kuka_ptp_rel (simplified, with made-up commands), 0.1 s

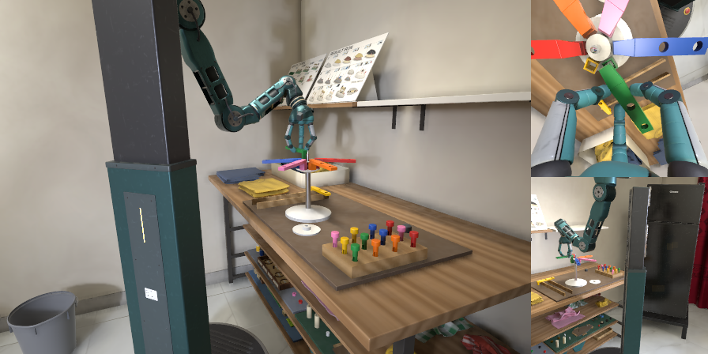R joints 35 17 106 -38 -105 -128, 358 -276 253, -4 3 -100, 25 97 2, 30, tips 0 -23 151, 22 13 152, -18 11 151. Torso joints 838. Base. Camera -741 -651 401, 88 42 -21, 43 -90 -3

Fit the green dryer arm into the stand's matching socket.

PTP_REL {A1 -0.01, A2 -0.14, A3 -0.55, A4 0.10, A5 0.53, A6 0.44}
GRIP(15.2)
